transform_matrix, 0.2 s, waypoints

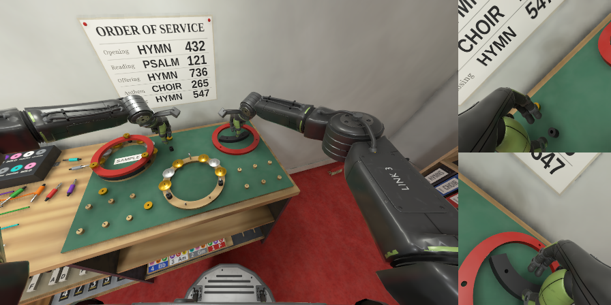R 682 -29 60, 1 1 -100, 95 30 1, 28, tips 15 26 124, 23 68 125, 6 68 125, -10 40 66, -21 39 60. L 602 269 89, -1 1 -100, -99 -13 1, 28, tips 15 -25 124, 24 -69 125, 6 -69 125, -10 -40 66, -22 -39 59. Base. Head 0 46. Camera 104 2 515, 70 0 -72, 0 -100 0
right matrix: -0.298 0.954 0.008 0.682 0.954 0.298 0.012 -0.029 0.009 0.011 -1.000 0.060; gripper: 0.028; thumb: 0.015 0.026 0.124; index: 0.023 0.068 0.125; middle: 0.006 0.068 0.125; ring: -0.010 0.040 0.066; little: -0.021 0.039 0.060
left matrix: 0.133 -0.991 -0.007 0.602 -0.991 -0.133 0.007 0.269 -0.008 0.006 -1.000 0.089; gripper: 0.028; thumb: 0.015 -0.025 0.124; index: 0.024 -0.069 0.125; middle: 0.006 -0.069 0.125; ring: -0.010 -0.040 0.066; little: -0.022 -0.039 0.059
base: 0.000 0.000 0.000
head: 0.001 0.799

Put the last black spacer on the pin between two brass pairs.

right matrix: -0.298 0.955 0.007 0.682 0.955 0.298 0.011 -0.030 0.008 0.010 -1.000 0.060; gripper: 0.027; thumb: 0.015 0.025 0.124; little: -0.022 0.039 0.060
left matrix: 0.133 -0.991 -0.008 0.602 -0.991 -0.133 0.007 0.268 -0.008 0.007 -1.000 0.069; ring: -0.010 -0.040 0.065; little: -0.021 -0.039 0.059
base: 0.000 0.000 -0.001
